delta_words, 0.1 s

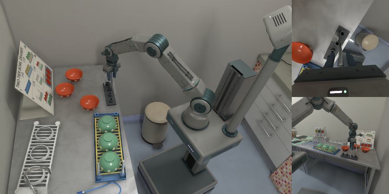R -98 1113 1208, 1 100 0, 68 -1 74, 36. Base. Camera 2047, 8 72 69, 99 -11 0

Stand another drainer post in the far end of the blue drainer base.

R up 1 tipaway 0 B500500500
